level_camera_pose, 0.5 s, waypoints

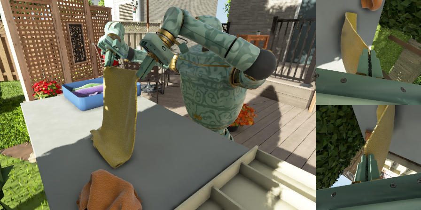R -204 143 759, -1 61 -79, 59 64 49, 3. L -53 140 582, -54 77 -34, -59 -64 -49, 3. Base. Camera 1232, 0 39 92, 100 -1 0
R449536440499561421559564549003 L487535396446577466441436451003 B500500500

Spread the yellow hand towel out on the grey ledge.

R437515430489548413546580538000 L475514386432559457454420462000
